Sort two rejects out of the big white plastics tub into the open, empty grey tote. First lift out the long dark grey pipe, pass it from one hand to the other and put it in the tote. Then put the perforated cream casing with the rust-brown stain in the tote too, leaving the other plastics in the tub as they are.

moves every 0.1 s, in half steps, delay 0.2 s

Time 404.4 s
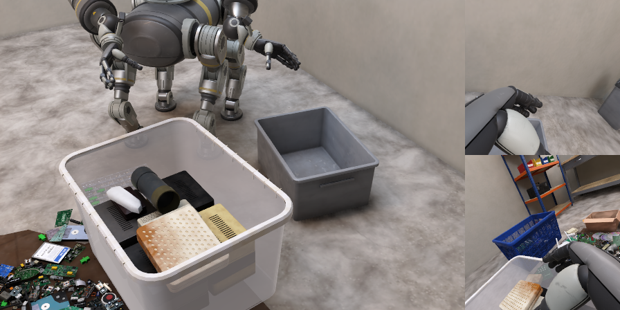C535 R425652574570545444437503423081t513490603i518589604m503590605r489590602l476588586e367620682 L536666610530546416408491463081t513510603i518411604m503411605r489410602l476412586e513590690

hold
R497500501500496504500 L498502490502504501500
R492500503500492509500 L497504474503510504500
R481502502499484520500 L490510446503518508500
R473502505500474533500 L486514418504530511500
R463504507498468541500 L478514398505538513500
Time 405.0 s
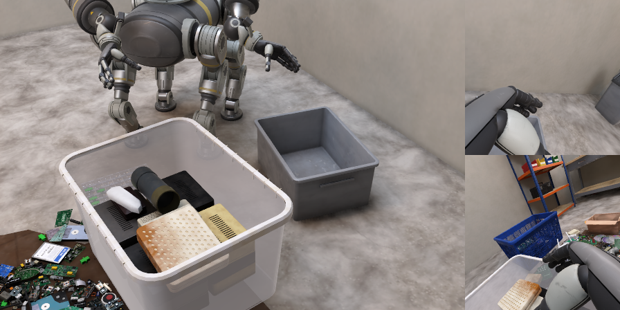C535 R423653575570550449442498419081t513490603i518589604m503590605r489590602l476588586e361620680 L535667604522548415406489469081t513510603i518411604m503411605r489410602l476412586e515591688

R460504510498462546500 L471510390503542512500e554504430
R460504510495460547500 L463504389499544511500
R460504510493458546500 L455498390498548508500
R463506511494458544500e417448442 L448492395497548507500
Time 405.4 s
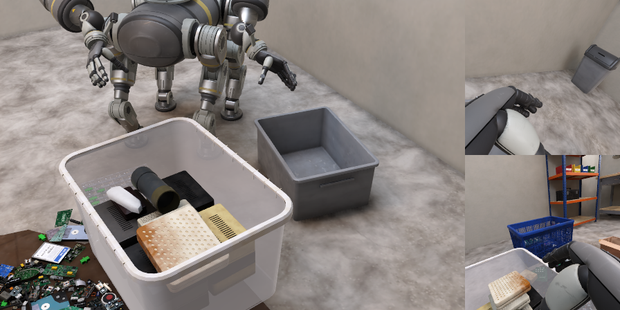C535 R415654577561571465468481407081t513490603i518589604m503590605r489590602l476588586e340613669 L528669581492550414402481498081t513510603i518411604m503411605r489410602l476412586e525592674

R462506510493456543500e423444443 L443488397492550507500
R461506512491456542500e433444450 L433488403490552506500
R463504513489454541500e444442455 L426486409491552505500
R464506514488454539500e451442459 L417490420492554503500
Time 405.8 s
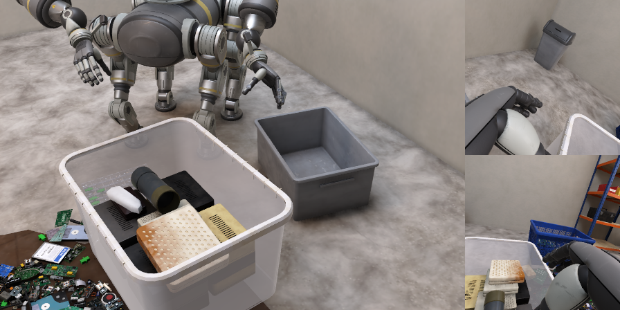C535 R406656580544587477507471405081t513490603i518589604m503590605r489590602l476588586e324602658 L515667559458544420409477535081t513510603i518411604m503410605r489410602l476412586e531594659

R464508516486454538500e457444461 L410496428493556501500
R463510518485454535500e462446464 L405508443497554501500
R466508515484454532500 L402516455502552501500e488518432
R465508517483454532500 L399526469508550497500e504498404
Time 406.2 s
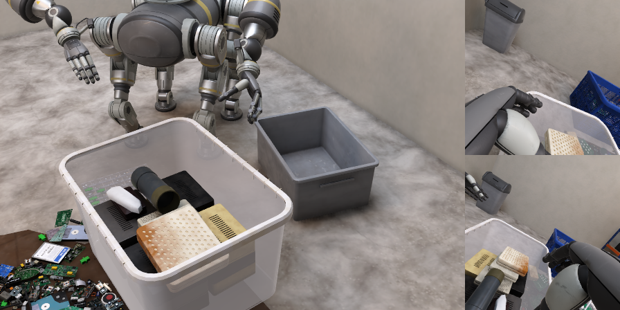C535 R397658583526594479546469417081t513490603i518589604m503590605r489590602l476588586e315590650 L495666544430540441430479569081t513510603i518411604m503410605r489410602l476412586e529599647

R464508518483454532500 L398538477514550494500e509484384
R464510520482452529500 L401550490520548492500e495488386
R465510521481452526500 L407560500524542487500e478494394
R465510521479452525500 L412568507528538483500e460506412
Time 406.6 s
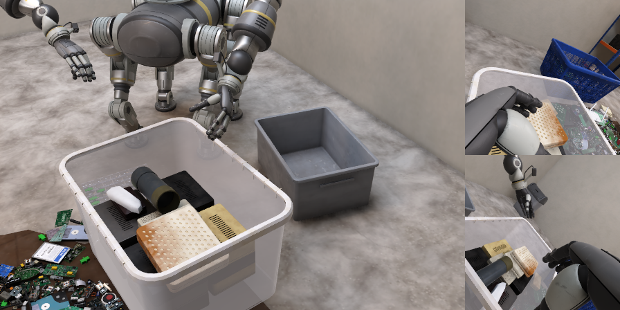C535 R390660587512595473578474443081t513490603i518589604m503590605r489590602l476588586e310580644 L472674540415546474459473587081t513510603i518411604m503410605r489410602l476412586e528598624

R465510523477450524500 L415572510533536474500e439530446
R464512525477448524500 L417578515536532466500e419548470
R464512525475448524500 L428576512534526457500
R465512526475450519500 L440570504530520452500
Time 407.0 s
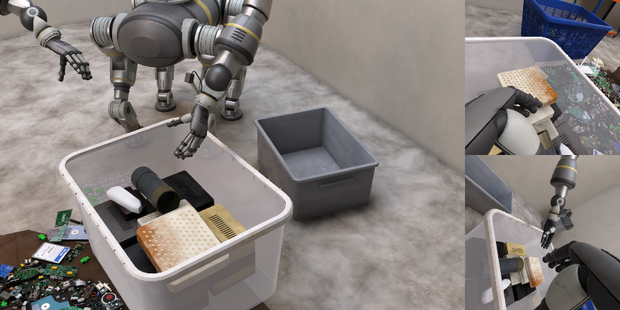C535 R381662592507591458598486485081t513490603i518589604m503590605r489590602l476588586e306573643 L452692544426566512476456587081t513510603i518411604m503410605r489410602l476412586e516604611

R466512524476452517500 L452558494523512447500
R470510521480458515500 L465542490514508447500
R480506515485470508500 L479526488507504459500
R489504510491484505500 L490514493503502475500
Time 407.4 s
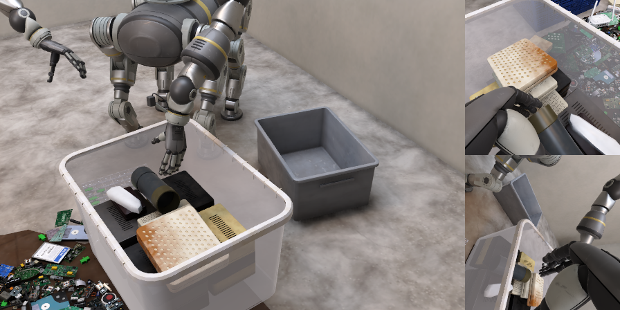C535 R375664596511584448599497516081t513490603i518589604m503590605r489590602l476588586e304571646 L444703544452583528467453582081t513510603i518411604m503410605r489410602l476412586e496610604

R496502505496494503500 L495504496
L498502499
R500500500500500500500
hold
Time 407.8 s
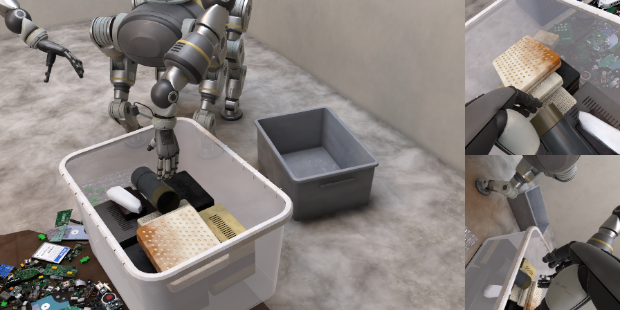C535 R373664597513583445597500524081t513490603i518589604m503590605r489590602l476588586e304571648 L443705543461587530463456582081t513510603i518411604m503410605r489410602l476412586e490611601

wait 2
R501510503e499508497 L500510504e488522521
R503522504503500499500e498518495 L501522507501500498500e469548545
R501526503e497524492 L502528505e456558554
R500514496498500499500e496512494 L499512493e452544544
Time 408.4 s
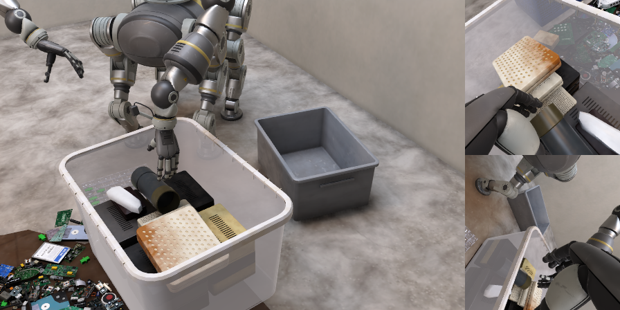C535 R373667598514583446597500524081t513490603i518589604m503590605r489590602l476588586e304573648 L443708544462587530463456582081t513510603i518411604m503410605r489410602l476412586e487616606

R498500495497500501500e497502496 L499500493e463522526
Le481506511
hold
hold
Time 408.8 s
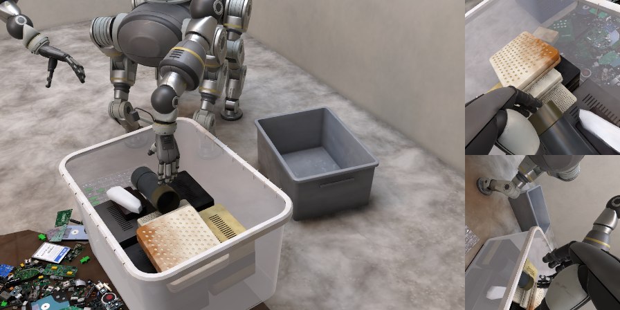C535 R373668597514582445597500524081t513490603i518589604m503590605r489590602l476588586e303574647 L443709543462587530463456582081t513510603i518411604m503410605r489410602l476412586e480622612

L500500500
Lt499509496i501491496m500487497r498486494l497494496
Lt499514494i502493497m500484495r498485493l496496497
Li502494497m500484494r498485493l496496497
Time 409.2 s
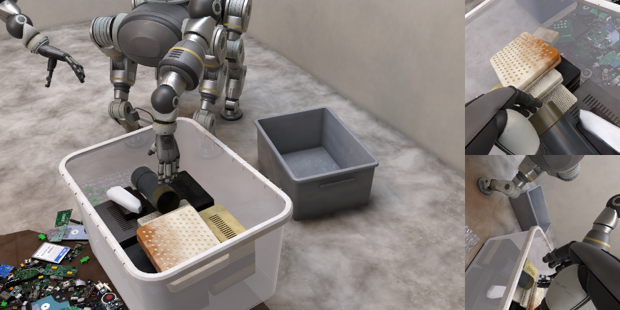C535 R373668597514583445597500524081t513490603i518589604m503590605r489590602l476588586e303574647 L443709543462587530463456582081t512512603i518409604m503408605r489407601l476411585e480622612

Li501494497m500487494r498487492l497496497
Lm500491496r499490493l497493494
Li501494497m500493497
Li501494496m500495498l498496496
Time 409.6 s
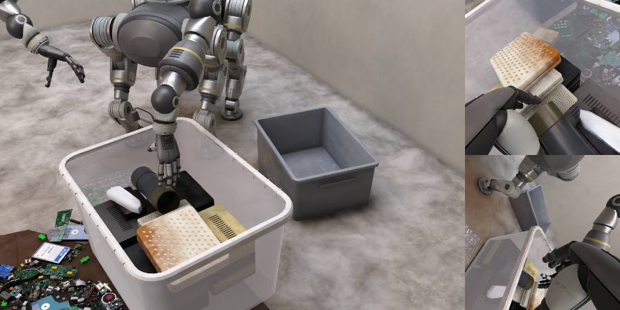C535 R373668597514583445597500524081t513490603i518589604m503590605r489590602l476588586e303574647 L443709543462587530463456582081t512520599i520402600m503389598r487388591l471404580e480622612

Li501494496m500495498l498496496
Li500494496m500495497
Li500494496l499496496
Li500494496l499496496
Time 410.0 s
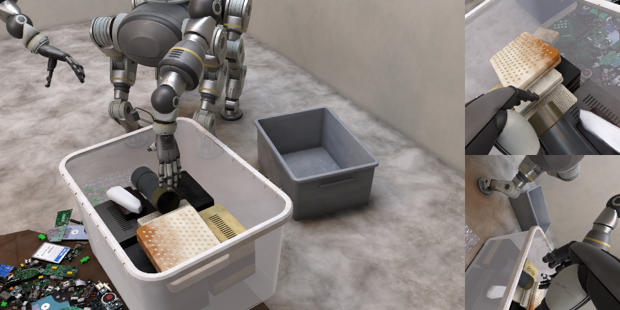C535 R373668597514583445597500524081t513490603i518589604m503590605r489590602l476588586e303574647 L443709543462588530463456582081t512522599i520396597m503382595r487386589l469400576e480622612

Li501494496l499497496
Li501494495l499497496
L499506502499500502500i500498498l499499498
L498516504i500498498
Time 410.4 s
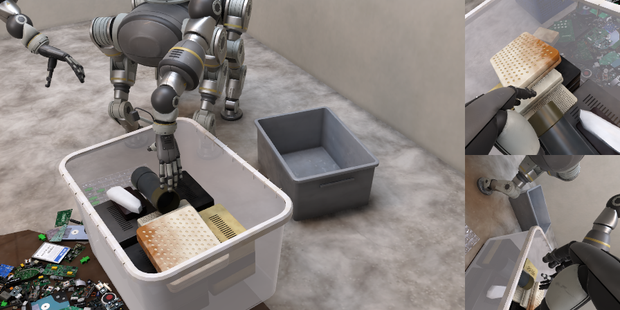C535 R373668597514583445597500524081t513490603i518589604m503590605r489590602l476588586e303574647 L443709543462588530463456582081t512522598i521391593m503380594r487386589l468398573e480622612

L498530504
L497542505502502501500i500498498
L497546505l500499498
L498542504
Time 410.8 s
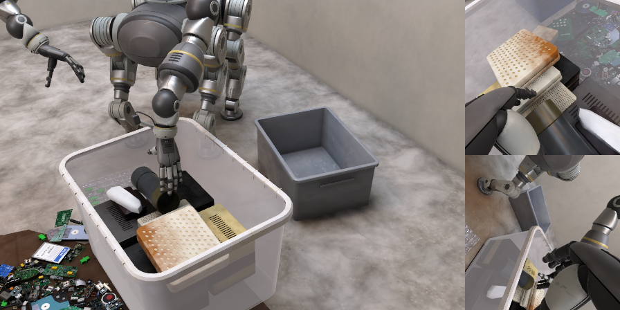C535 R373668597514583445597500524081t513490603i518589604m503590605r489590602l476588586e303574647 L443716544461587531464455582081t512522598i520392594m503380594r487386589l468398574e477621610

L499534502i500498498
L500524500l500499499
L500514500
Li500498498
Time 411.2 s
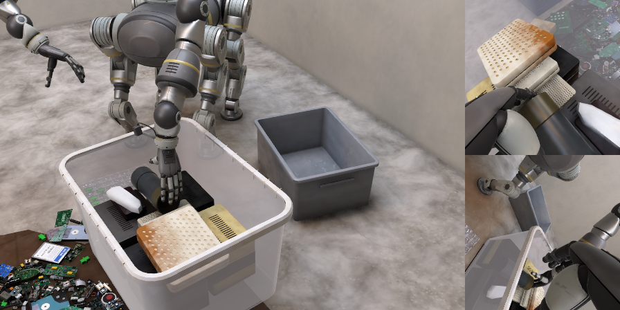C535 R373668597514583445597500524081t513490603i518589604m503590605r489590602l476588586e303574647 L443723544461587531464455582081t512522598i520393595m503380594r487386589l469399574e470619603

Ll499499499
Ll499499499
Li501498498
Li499505503m500505504r501505504l500499498
hold
Li499505503m500505504
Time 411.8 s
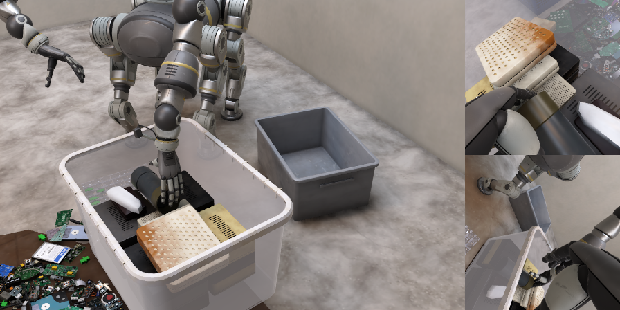C535 R373668597514583445597500524081t513490603i518589604m503590605r489590602l476588586e303574647 L443723544461587531464455582081t512523598i520394595m503381594r487386589l468397573e470618602

Li499505502m499505503r500505503
Li500505502m499505503r500505503l499499499
Li500505502m500505503r500505503
Li500505502m500505503r500505503
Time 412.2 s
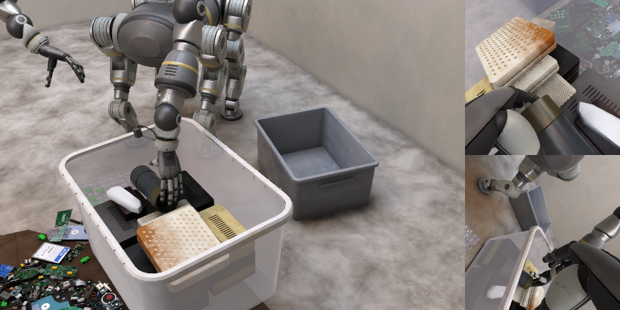C535 R373668597514583445597500524081t513490603i518589604m503590605r489590602l476588586e303574647 L443723544461587531464455582081t512523598i519406602m502388599r487393594l469398574e470618602

Lm500505503r500505503l500499498
Lm500506502r500505503
Lm500506503r500505503
Lm500506502r500505502
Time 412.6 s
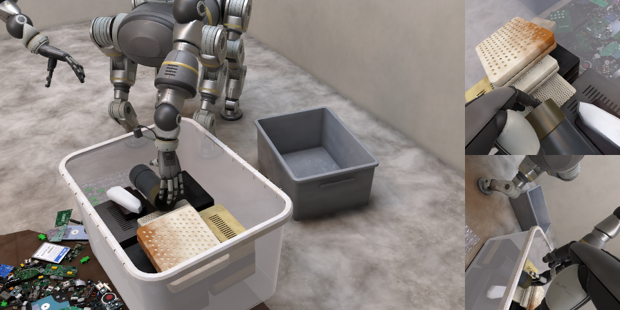C535 R373668597514583445597500524081t513490603i518589604m503590605r489590602l476588586e303574647 L443723544461587531464455582081t512523598i518413605m503393602r487398597l468397573e470618602

Lm500506502r501505502l499499499
Lm500506502r501505502
Li500499499m500507502r501507502l499498498
Lm500507502r500507502
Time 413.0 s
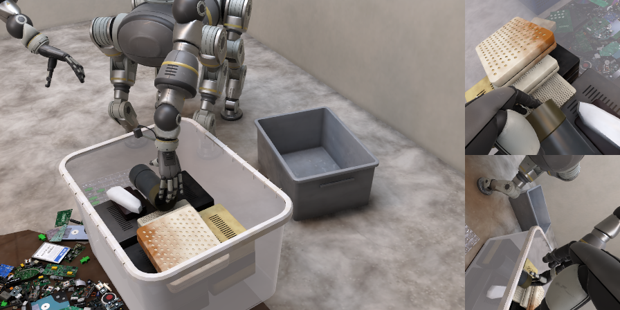C535 R373668597514583445597500524081t513490603i518589604m503590605r489590602l476588586e303574647 L443723544461587531464455582081t512523598i518413605m503401605r488404600l468398574e470618602

Lm500507502r500507502l500499498
Li500497499m500507501r500507502l500499498
Li500497499m500507501r501507501
Lm500507501r501507501
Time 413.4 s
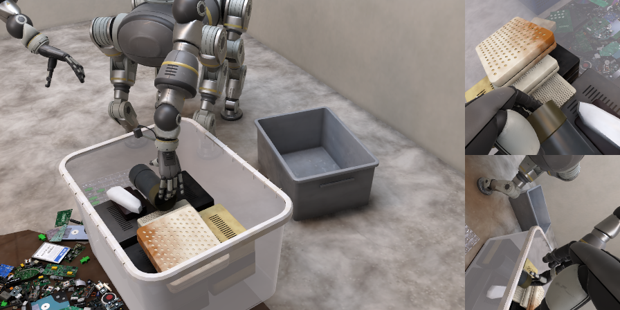C535 R373668597514583445597500524081t513490603i518589604m503590605r489590602l476588586e303574647 L443723544461587531464455582081t512523598i518415606m503409607r488413603l468397572e470618602

Lm500507501r500506501l499498498
Lm500507500r500505500
Lm500506500
L500498500m500504500r500502500l500499498
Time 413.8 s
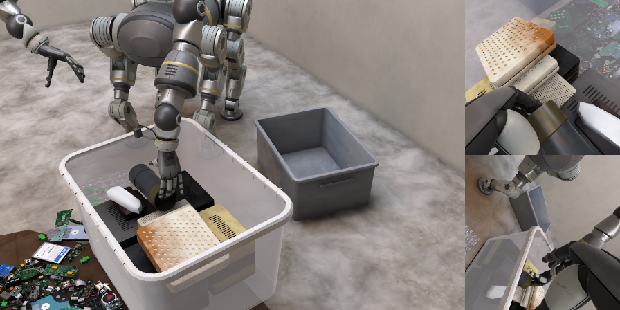C535 R373668597514583445597500524081t513490603i518589604m503590605r489590602l476588586e303574647 L443723544461587531464455582081t512523598i518414605m503418609r489421604l468397572e470618602

L499492502m500504499r500502500l500499498
L498486504r500502500l500500499
L499480506l500501501
L497472507i501497499m500502499
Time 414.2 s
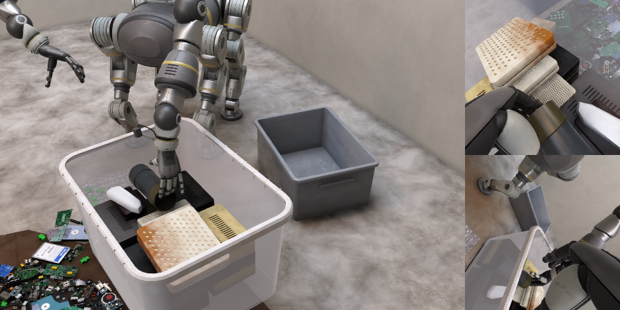C535 R373668597514583445597500524081t513490603i518589604m503590605r489590602l476588586e303574647 L443721544461587531464455582081t512523597i518413605m503425608r489424604l467395570e471619605

L495468511m500502499r501502499
L494464513m500502499
L495462515m500503499
L491462518
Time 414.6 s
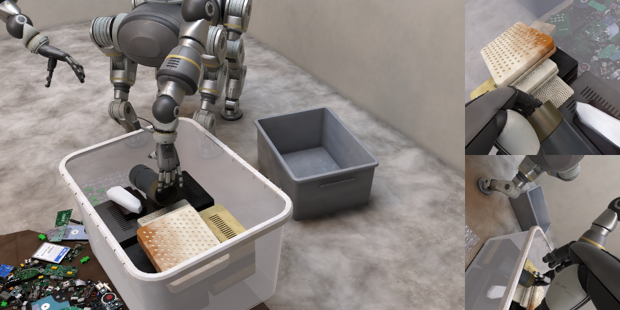C535 R373668597514583445597500524081t513490603i518589604m503590605r489590602l476588586e303574647 L442715546461587531464455582081t512523597i519411604m503427606r490425603l468397571e477622612

L489464519m501503499
L490468520m501504499
L492474516m501504499r500501500
L495482511i500499500m501505499
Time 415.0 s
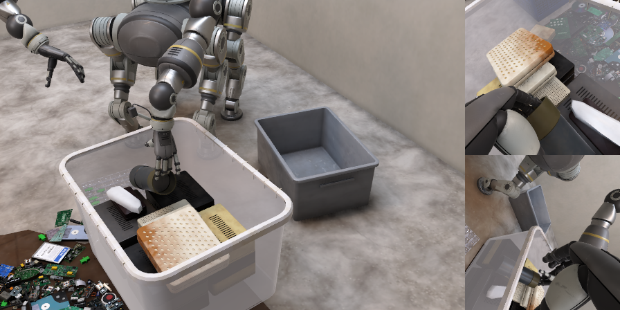C535 R373668597514583445597500524081t513490603i518589604m503590605r489590602l476588586e303574647 L440708550461587531464455582081t512523597i519410604m503429606r490426603l468397571e481624620

Lm500504499
hold
Lm499500500
L501500498499500502500m498497501
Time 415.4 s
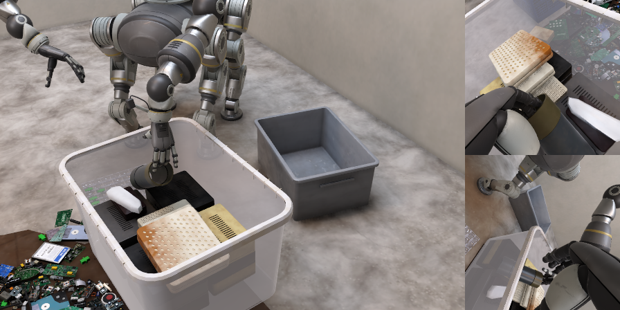C535 R373668597514583445597500524081t513490603i518589604m503590605r489590602l476588586e303574647 L439705552461587531464455582081t512523597i519410604m504433605r490426603l468397571e482624622

Lm498495501
Lm498494501
Lm500496500
Lm501501500
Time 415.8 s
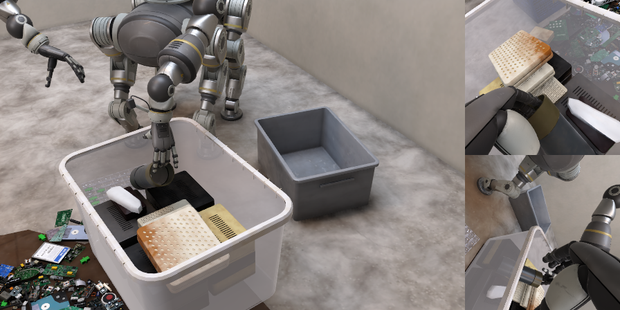C535 R373668597514583445597500524081t513490603i518589604m503590605r489590602l476588586e303574647 L439705551461587530464455582081t512523597i519409604m502428606r490426603l468397571e482624622

Lm502503499r500501500
hold
Lm501504499
Lm501505500
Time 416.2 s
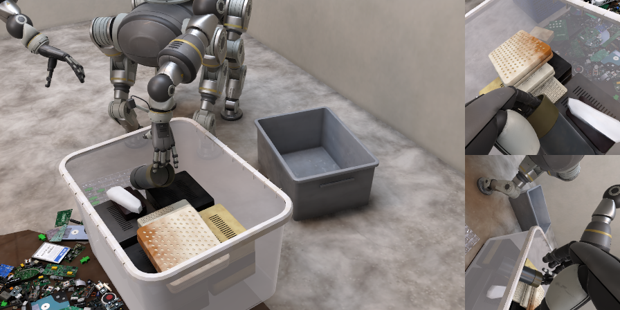C535 R373668597514583445597500524081t513490603i518589604m503590605r489590602l476588586e303574647 L439705551461587530464455582081t512523597i519409604m503428605r490427603l468397571e482624622

Lm500505500
Lm500505500
L499498502m499503500
L494492508m499501500
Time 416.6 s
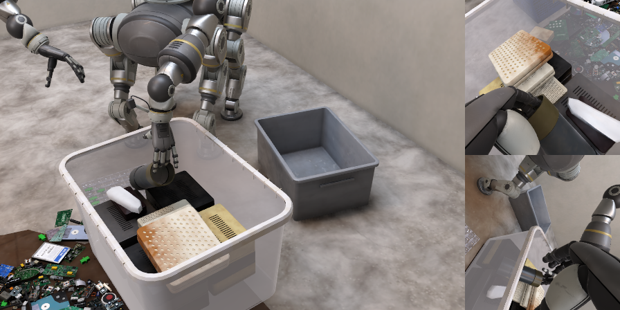C535 R373668597514583445597500524081t513490603i518589604m503590605r489590602l476588586e303574647 L439705551461587530464455582081t512523597i519409604m504432605r490427603l468397571e482624622

L489486514497500496500m499498500
L481478526494500495500m500496499e506504529
L475474539494500495500m500496499e516502532
L471474546493500497500m501497499e519500534
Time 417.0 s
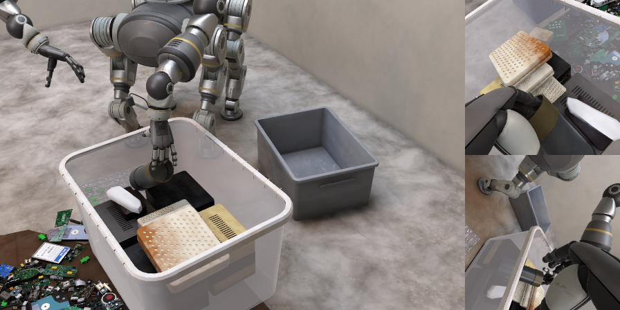C535 R373668597514583445597500524081t513490603i518589604m503590605r489590602l476588586e303574647 L438703553462588529464457583081t512523597i519409604m503431605r490427603l468397571e483624626

L467476551491500496500m502500500e510502538
L463484553492500494500m502503501e509502531
L461490552492500494500e503502526
L468496549492500494500m500504501e495502529
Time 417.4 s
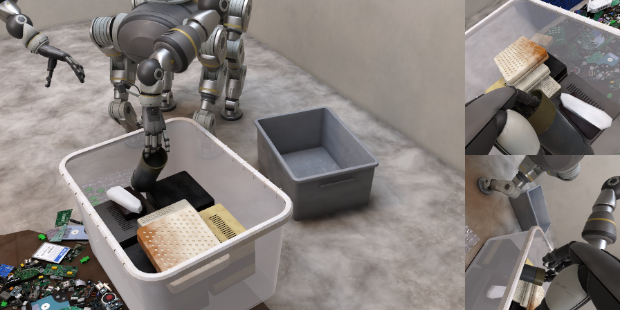C535 R373668597514583445597500524081t513490603i518589604m503590605r489590602l476588586e303574647 L430697565466591523462464585081t512524597i519409604m504428605r490427603l468397571e486625633

L468500547493500497500m499502500e493500523
L471506542495500497500m499500500e499500511
L475508537495500496500e504500500
L480510532495500496500e505500494
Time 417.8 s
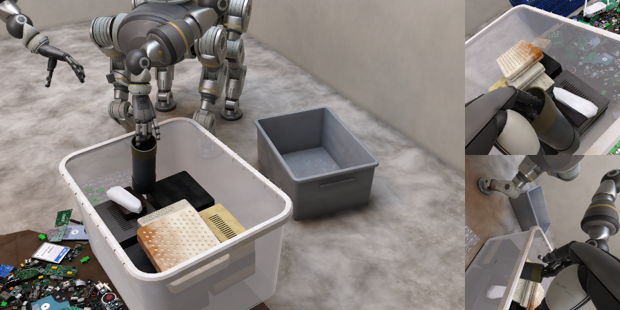C535 R373668597514583445597500524081t513490603i518589604m503590605r489590602l476588586e303574647 L424697573469593518461470587081t512523597i519409604m504431606r490427603l468397571e485625637

L481508526496500498500e504498491
L485508522498500499500e502498492
L488506516498500499500e501500494
Le502500496
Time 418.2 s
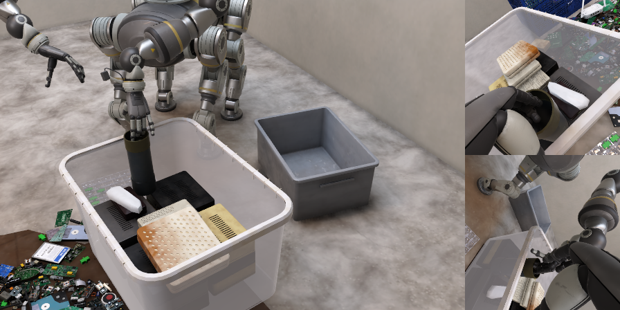C535 R373668597514583445597500524081t513490603i518589604m503590605r489590602l476588586e303574647 L420699580471594516460473588081t512524597i519409604m504430606r490427603l468397571e486625636

hold
hold
hold
L503494499t501483507i499505502m500484500r499487499l504506508
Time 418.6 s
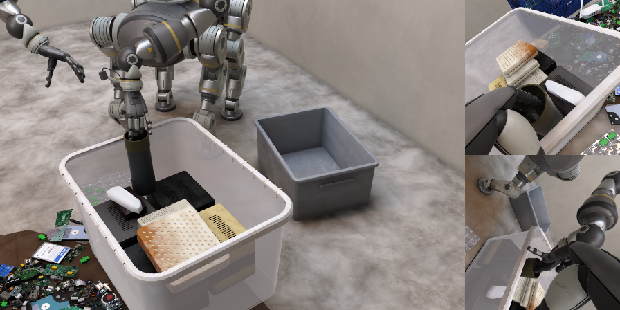C535 R373668597514583445597500524081t513490603i518589604m503590605r489590602l476588586e303574647 L419699581471595515460474588081t512524597i519409604m504430606r490427603l468397571e486625635

L503486499t501487506i499502501m500481500r499486499l509516515
L504468497i499501500m500483499r500485499l508514513
L505452494l505510508
L517440488503498508500r500496500l502504503
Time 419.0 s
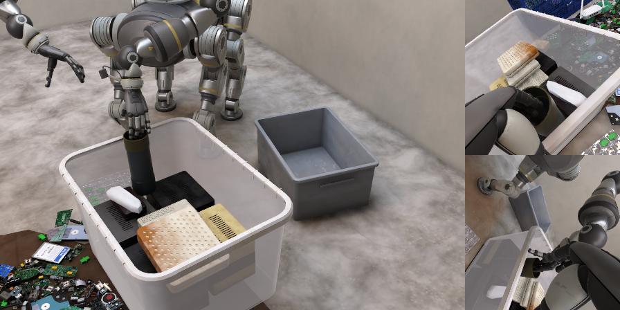C535 R373668597514583445597500524081t513490603i518589604m503590605r489590602l476588586e303574647 L419696581471595515460474588081t513511603i518412605m504413606r489414602l475408583e487624636

L531436486506494516500i500497499l501501501e556486498
R505500498 L547440485512490530500
R512500493500498500500 L555446482517486544500
R536502480504494502500 L560452482521484552500
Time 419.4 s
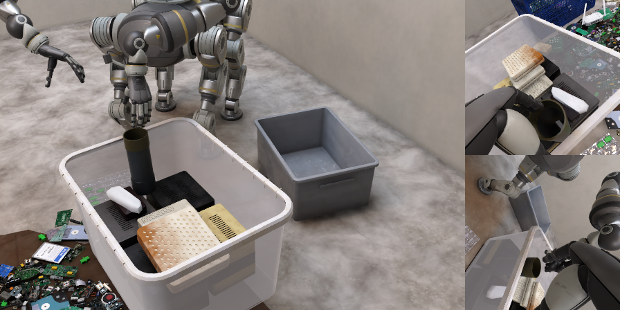C535 R374668597514583445597500524081t513490603i518589604m503590605r489590602l476588586e303574646 L427681578455587519460462584081t513510603i518412605m504410605r489410602l477413586e498621636

R560504467505488503500 L559454484527484555500
R584506454506484505500 L560458487531484555500e592444484
R599510448508484506500 L561460489534484554500
R603516443509482504500 L561464489537484551500
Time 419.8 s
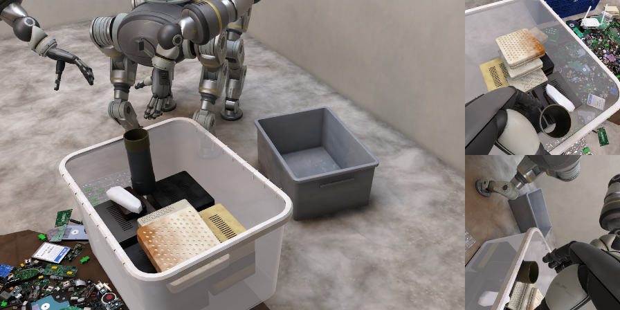C535 R386669591516584449595501531081t513490603i518589604m503590605r489590602l476588586e310574629 L437672576426563525470437571081t513510603i518411604m504410605r489410602l477413586e518612636

R601524447509482504500 L560464491539486548500e544462497
R598534449509482504500 L560466491543488545500e522480509
R597546451509480504500 L559468497546490547500e513488506
R587562458510482503500 L554470499545492544500e505496498
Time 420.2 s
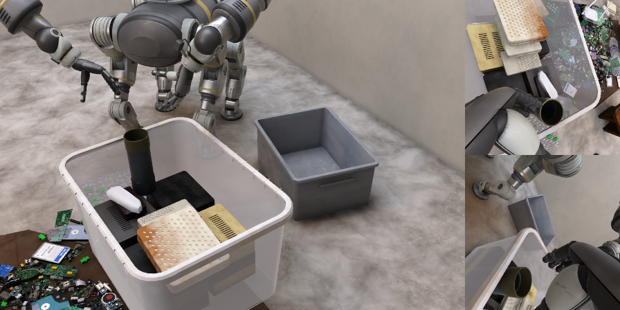C535 R407674580519588457590502544081t513490603i518589604m503590605r489590602l476588586e331576606 L449663574408526529491412547081t513510603i518411604m504410605r489410602l477413586e528603634

R575570465508482502500 L546474502543496541500
R551560478505486503500 L530484506534498532500
R529542485504492502500 L516490503522498519500
R512522493 L505496504511500510500
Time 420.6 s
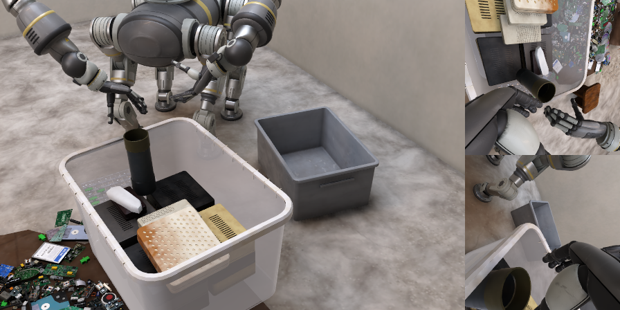C535 R423688573523591465583500555081t513490603i518589604m503590605r489590602l476588586e353588601 L459657574404490527516403519081t513510603i518411604m504410605r489410602l477413586e529603634

hold
hold
L500500500
hold
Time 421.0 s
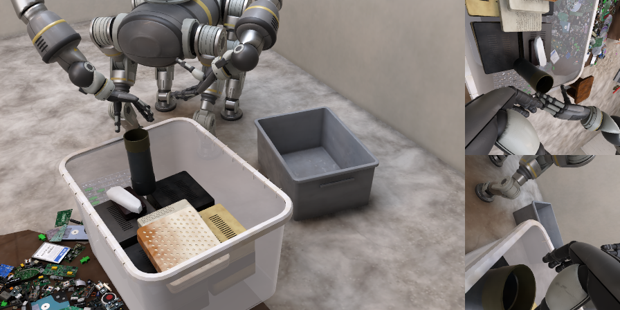C535 R425691572523591466583500556081t513490603i518589604m503590605r489590602l476588586e357591602 L460656574405484526520403515081t513510603i518411604m504410605r489410602l477413586e528603634

hold
hold
R498502499
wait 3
R500508500
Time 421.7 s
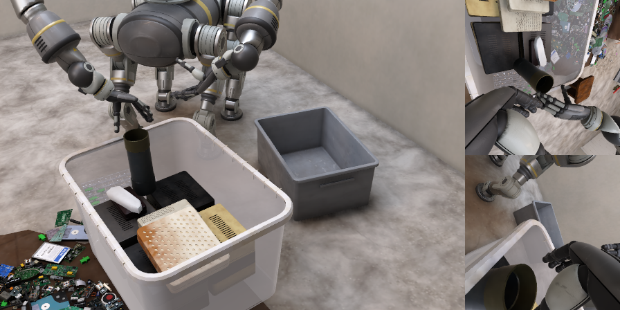C535 R425691572523591466583500556081t513490603i518589604m503590605r489590602l476588586e357591602 L460656574405484526520403515081t513510603i518411604m504410605r489410602l477413586e528603633

R502520501
R504534502
R502544501
R502544501
R502538501
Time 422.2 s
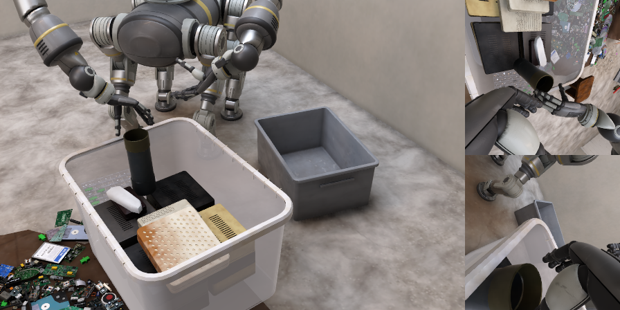C535 R425697572523591466583500556081t513490603i518589604m503590605r489590602l476588586e361597606 L460656574405485526520403515081t513510603i518411604m504410605r489410602l477413586e528603633

R500530500
R500520500
hold
R500502500
